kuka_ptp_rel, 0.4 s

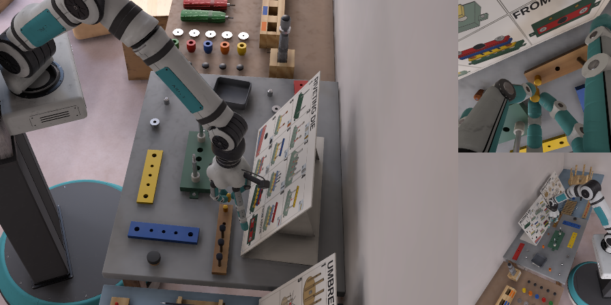R joints 46 39 97 0 44 148, 456 -402 86, 0 0 -100, -97 24 0, 9, tips 0 -11 146, 97 -32 142, 7 11 146, -7 10 147, -90 -29 145. Torso joints 686. Base. Camera 191 -1216 1346, 19 59 -79, 95 -31 0

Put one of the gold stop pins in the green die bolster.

PTP_REL {A1 -7.82, A2 -5.20, A3 11.44, A4 -0.46, A5 -6.24, A6 -0.07}
GRIP(0.0)
SET_thumb({thumb_x 0.0, thumb_y 1.1, thumb_z -0.9})
SET_middle({middle_x -0.2, middle_y -0.1, middle_z -0.9})
SET_ring({ring_x 0.2, ring_y -1.0, ring_z 0.0})
